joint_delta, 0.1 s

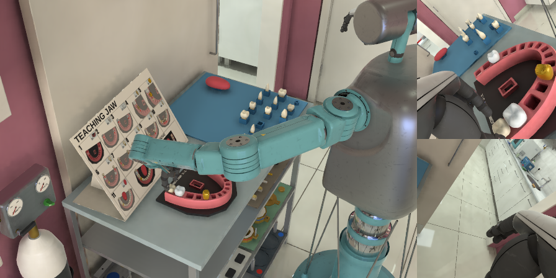R joints 68 74 -28 137 73 -104 61, 400 -330 272, 0 0 -100, 98 -20 0, 96, tips 15 -12 123, 21 106 124, 4 106 125. L joints 103 84 -113 67 135 -76 -96, 397 546 81, -1 1 -100, -36 93 1, 20, tips 16 -22 125, 15 -70 126, 7 -44 68. Torso joints 304. Base. Camera -495 1203 1133, 58 -52 -63, -67 -75 1

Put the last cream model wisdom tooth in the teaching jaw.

L530511530506475455535501t500499499i500499500m499499504 B500500500
